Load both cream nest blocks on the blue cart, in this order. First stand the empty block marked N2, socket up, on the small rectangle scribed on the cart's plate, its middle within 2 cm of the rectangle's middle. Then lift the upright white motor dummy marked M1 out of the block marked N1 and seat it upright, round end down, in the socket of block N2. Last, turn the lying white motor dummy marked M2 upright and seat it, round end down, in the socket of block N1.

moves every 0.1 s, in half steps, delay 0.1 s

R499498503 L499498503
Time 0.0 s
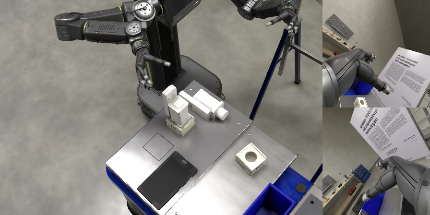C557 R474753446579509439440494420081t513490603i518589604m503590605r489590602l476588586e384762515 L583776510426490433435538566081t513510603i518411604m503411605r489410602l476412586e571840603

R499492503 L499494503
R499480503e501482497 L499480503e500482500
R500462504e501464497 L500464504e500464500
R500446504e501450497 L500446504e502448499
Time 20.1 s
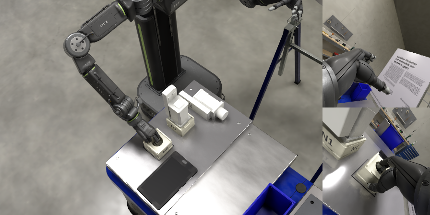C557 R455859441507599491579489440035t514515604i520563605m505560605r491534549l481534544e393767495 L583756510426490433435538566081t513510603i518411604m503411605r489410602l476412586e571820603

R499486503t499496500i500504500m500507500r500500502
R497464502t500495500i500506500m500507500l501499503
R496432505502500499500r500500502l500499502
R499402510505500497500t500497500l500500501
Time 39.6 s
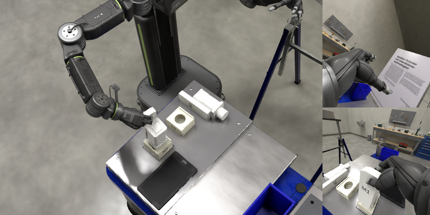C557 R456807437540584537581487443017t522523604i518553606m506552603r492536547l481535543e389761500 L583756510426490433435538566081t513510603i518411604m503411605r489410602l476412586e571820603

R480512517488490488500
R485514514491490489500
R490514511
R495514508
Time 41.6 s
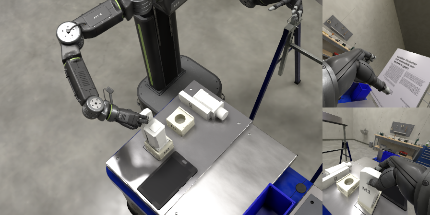C557 R452814440545583533581477447017t520523604i519553606m506553604r492536547l481535543e388763502 L583756510426490433435538566081t513510603i518411604m503411605r489410602l476412586e571820603

hold
R499498503
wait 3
R502498503503506501500t499537483i498476489m499487493
R502500503508514505500t497518494i499489496m500494497
R502502503509518507500t500499500i500501500m500500501
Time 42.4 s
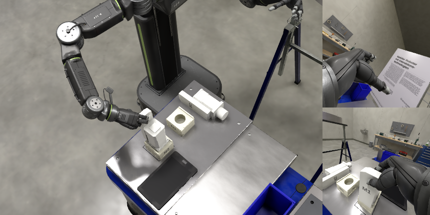C557 R452814440545583533581477446017t520523604i518553606m506553604r492536547l481535543e388763502 L583756510426490433435538566081t513510603i518411604m503411605r489410602l476412586e571820603

R502500503510518508500m500501500
R499500503509516507500t500499500i500502500m500501500
R499500503508514505500t500499500i500502500m500502500
Rt500497500i500504500m500503500
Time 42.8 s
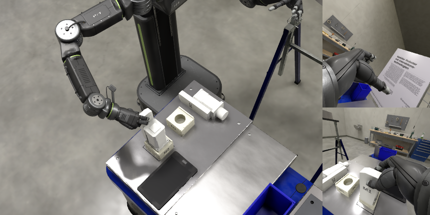C557 R452814440545583533575485436023t520520605i518555606m506555604r492536547l481535543e387761504 L583756510426490433435538566081t513510603i518411604m503411605r489410602l476412586e571820603

R499496503t497496500i500504500m499505500r500500501l500499502
R493480497t495493500i501509500m499511500r500497503
R486464488501502502500t495491500i501511500m499513501r500498505l501498505
R476444479t496493500r500499503l500499502
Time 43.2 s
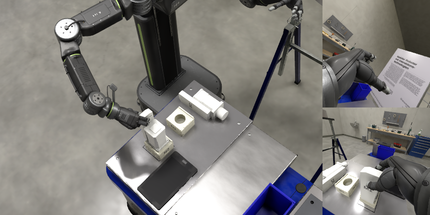C557 R452814440545583533574486434032t518516605i519560606m506561605r492535548l481535544e386761505 L583756510426490433435538566081t513510603i518411604m503411605r489410602l476412586e571820603

R471432475503504501500t497496500m500503500r500500502l501498503
R472434477503504501500r500500502l501499502
R477446481
R487466489
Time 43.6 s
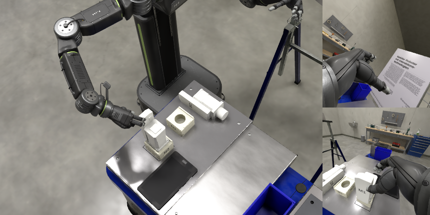C557 R447803435545583533572488432047t513510605i519569606m505569605r492534553l482532548e387759504 L583756510426490433435538566081t513510603i518411604m503411605r489410602l476412586e571820603

Rr500500502l500500501
hold
Rl500500501
hold
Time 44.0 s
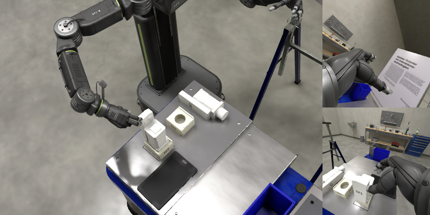C557 R446800434545583533572488432047t513509605i519569606m505569605r492534555l482532550e387759504 L583756510426490433435538566081t513510603i518411604m503411605r489410602l476412586e571820603

hold
R499494503 L499494503
R499480503e500484500 L499482503e499484498
R499464503e500466500 L500464504e499466498
R500446504e500452500 L500448504e502450499
R500436504e500446500 L500438504e503444498
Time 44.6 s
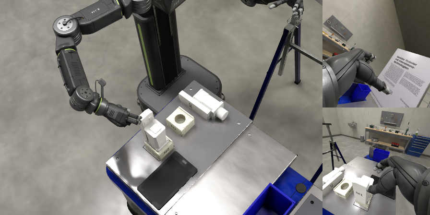C557 R446796434545583533572488432047t513509605i519569606m505569605r492534555l482532550e387757504 L583753510426490433435538566081t513510603i518411604m503411605r489410602l476412586e571818602

R500434504e500446500 L499436503e505442497
R501440502e502448499 L499442503e501444497
R501444502e502446499 L499444503e500446500
R501450502e501446497 L500450504e497448499
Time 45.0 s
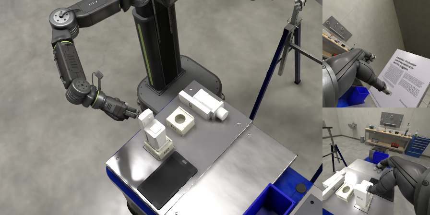C557 R446784434545583533572488432047t513509605i519569606m505569605r492534555l482532550e387746504 L583741510426490433435538566081t513510603i518411604m503411605r489410602l476412586e572806602

R499462503e502452499 L500462504e492456502
Le494474501
hold
hold
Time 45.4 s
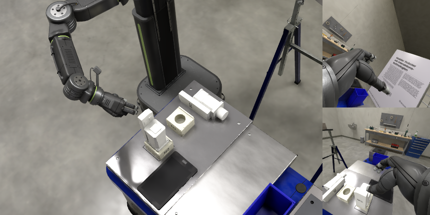C557 R446780434545583533572488432047t513509605i519569606m505569605r492534555l482532550e387740504 L583737510426490433435538566081t513510603i518411604m503411605r489410602l476412586e571801603

hold
hold
R508498505497496502500
R522502506493490504500
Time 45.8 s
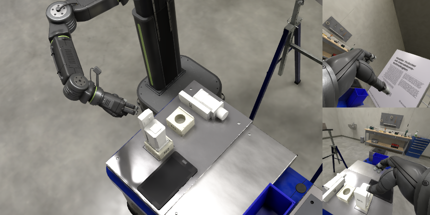C557 R446780433545583533572488432047t513509605i519569606m505569605r492534555l482532550e387740504 L583737510426490433435538566081t513510603i518411604m503411605r489410602l476412586e571800603

R543506505487478510500e520492472
R565514508482466513500e529492459
R589524512477454516500e540490450
R609536523471442515500e550502440
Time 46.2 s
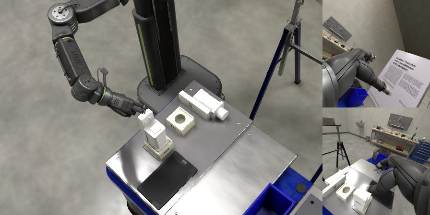C557 R455782434533589532584488447047t513509605i519569606m505569605r492534555l482532550e391738498 L583737510426490433435538566081t513510603i518411604m503411605r489410602l476412586e571800603

R628550536469432511500e561516434
R643564552466422506500e568532430
R653580570467414499500e577546431
R656594591466410490500e582570438 Le499500498
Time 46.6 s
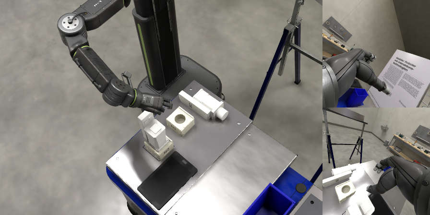C557 R475791440517595527598487484047t513509605i519569606m505569605r492534555l482532550e399741490 L583737510427490433435538566081t513510603i518411604m503411605r489410602l476412586e571800603

R655602613469410479500e583592448
R649610633472412465500e574624472
R637608649474420453500e567644495
R616600652478432443500e553654522
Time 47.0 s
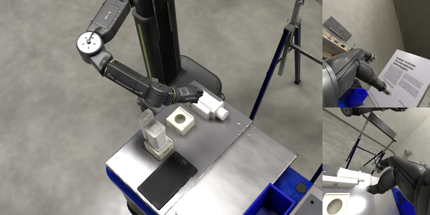C557 R504812462520596518586474545047t513510605i519569606m505569605r492534555l482532550e415761480 L583737510426490433435538566081t513510603i518411604m503411605r489410602l476412586e571800603

R594590651479446438500e536662553
R569578640479462433500e520662584
R544566618474478432500e502654613
R516558590467492433500e487636638
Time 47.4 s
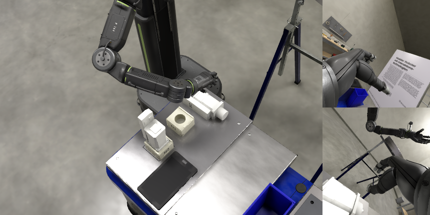C557 R518824483547587516559456568047t513510605i519569606m505569605r492534555l482532550e420781487 L583737510426490433435538566081t513510603i518411604m503411605r489410602l476412586e571801603

R487556561459506438500e474616660
R458556534452518450500e465590672
R429560517446526464500e459562678
R401564505446532479500e457536674
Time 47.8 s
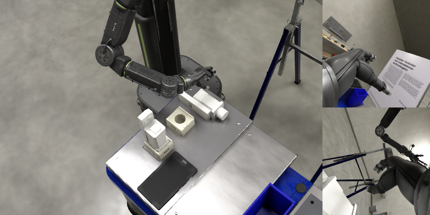C557 R515834492576565491546457578047t513510605i519569606m505569605r492534555l482532550e414805520 L583736510426490433435538566081t513510603i518411604m503411605r489410602l476412586e571800603

R382566500448534494500e457514667
R368562501452532505500e461496653
R365554503455528515500e468482635
R371546507463522520500e475476615
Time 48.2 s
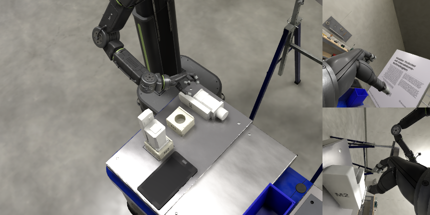C557 R494845491572556459560479577047t513510605i519569606m505569605r492534555l482532550e407805547 L583736511426490433435538566081t513510603i518411604m503411605r489410602l476412586e571800602

R390536510468518521500e481474593
R413526510478514518500e485476569
R440514508485508514500e492482545
R468506505e495490524
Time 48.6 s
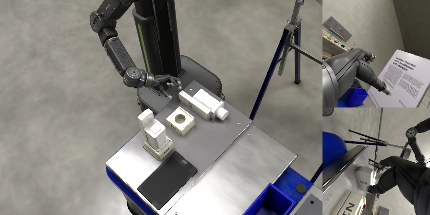C557 R477850492562556444568498573047t513510605i519569606m505569605r492534555l482532550e404801561 L583736511426490433435538566081t513510603i518411604m503411605r489410602l476412586e571800602

R488502503
hold
hold
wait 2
R514504508t500499500i500501500m500501501
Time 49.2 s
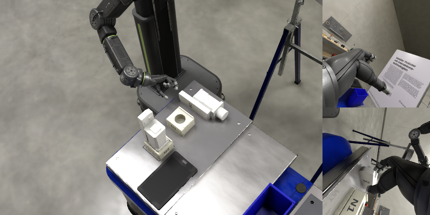C557 R475850492560556444568500573047t513510605i519569606m505569605r492534555l482532550e404801562 L583736510426490433435538566081t513510603i518411604m503411605r489410602l476412586e571800602

R529510513
R544514516m500501500
R550518514e514512492
R550524503e508512474
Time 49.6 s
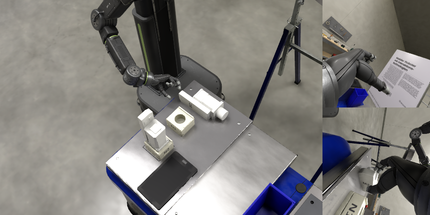C557 R479852494560556444568500573048t513509605i520569606m505570606r492534555l482532550e406802562 L583737510426490433435538566081t513510603i518411604m503411605r489410602l476412586e571800602

R548528490e511516463
R540528481e518522464
R532524479t500503500i500498500m500497500e522522471
R519516484t500505500i500496500m500495500e517514481
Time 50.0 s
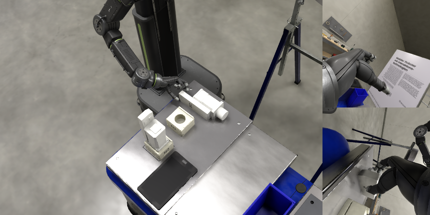C557 R488856493561556443568500573048t513509605i520569606m505570605r492534555l482532550e408805557 L583737511426490433435538566081t513510603i518411604m503411605r489410602l476412586e571800603

R509508492e509508488
Rt500501500i500500499m500499500e504502495
R500500500t500511498i500495499m500495499l500501499
Rt500501500i500498500m500498500l500501500
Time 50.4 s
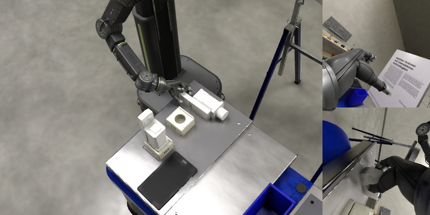C557 R490859491561556444568500573040t513513605i519566606m505566605r492534555l482532550e410807554 L583737510426490433435538566081t513510603i518411604m503411605r489410602l476412586e571800603

Rt500508499i500495500m500495499
Rt500497500i501500500m500500501l500500501
Rt500498500
Ri500501500
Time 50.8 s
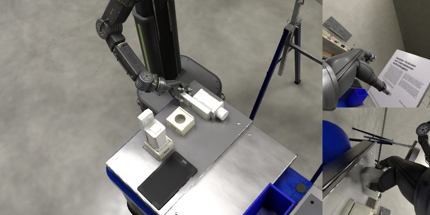C557 R490859490561556444568500573032t513518604i520563605m505562605r492534555l482533550e410807554 L583737510426490433435538566081t513510603i518411604m503411605r489410602l476412586e571800603

Rm500501500
R498500501
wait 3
Rt500504500i500495500m500495500
hold
Rt500504500m500495500
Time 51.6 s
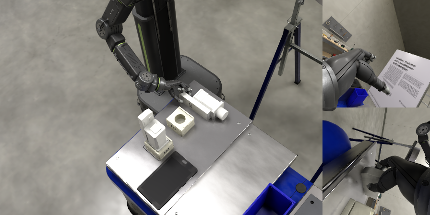C557 R490859490561556444568500573030t513518604i520560605m505560605r492534555l482533550e410807554 L583737510426490433435538566081t513510603i518411604m503411605r489410602l476412586e571800603

Rt500504500i500495500m500495500
Ri500495500m500495500
Rt500503500i500495500m500494500
Rt500506499i500497499m500496498
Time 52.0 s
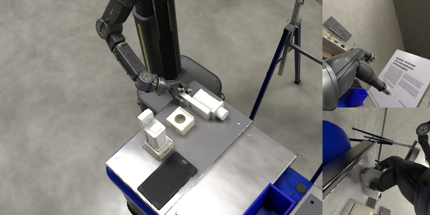C557 R490859490561556444568500573023t513520604i520556606m505556606r492534555l482533550e410807554 L583737511426490433435538566081t513510603i518411604m503411605r489410602l476412586e571800603

Rt502523492i499490496m499490495r500500498l500500498
Rt504537482i498483493m499483491
Rt505540479i497481492m499481490r500500497l501500498
Rt505539479i497480492m499480490l501500498
Rr500500498
R502498503501504502500i499483493m497479489r500500498l500500498
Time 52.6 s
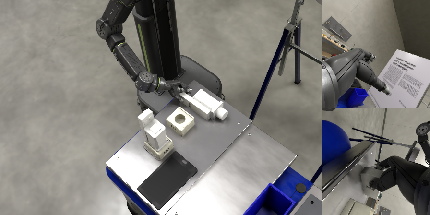C557 R490859490561556444568500573018t514523604i518553604m507555605r492534552l483533547e410807554 L583736511426490433435538566081t513510603i518411604m503411605r489410602l476412586e571800603

R507492508505508504500r500500498l500500498
R515482517510514508500
R525470527514520512500r499500498l500500498
R534460533519526517500
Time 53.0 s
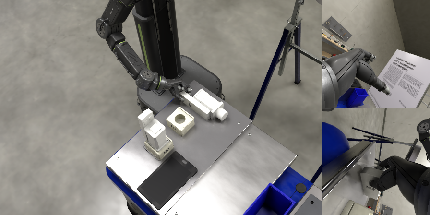C557 R491857492556560443572499569018t514523604i519553604m506555605r492534550l482533545e410806556 L583737510426490433435538566081t513510603i518411604m503411605r489410602l476412586e571800603

R538454536523530519500e512504528
R541450534525532518500t503538479r500501499l500501499e520510523
R542448528528532516500e533516516
R544448523530534515500e544522507
